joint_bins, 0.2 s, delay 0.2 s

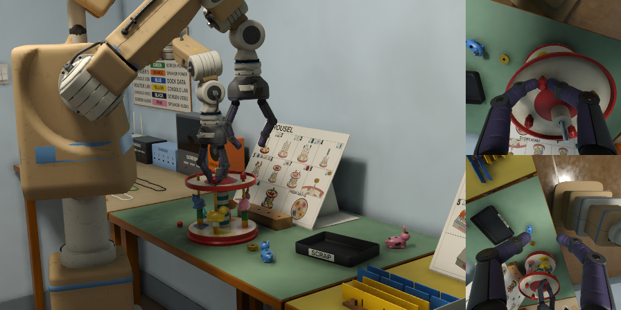R joints 135 6 -119 99 -60 40 5, 370 -109 1111, 0 0 -100, -100 4 0, 37, tips 0 -27 145, 0 27 146. L joints 109 26 -115 113 -69 8 121, 357 206 963, 0 0 -100, -59 81 0, 9, tips 0 12 144, 0 -14 145. Torso joints 549. Base. Camera -39 -1503 1356, 25 95 -18, 96 -26 -3

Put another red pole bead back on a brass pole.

128 128 128 128 128 128 128 76 128 128 128 128 128 128 127 127 128 127 128 127 127 0 128 128 128 128 128 128 128 128 128 128
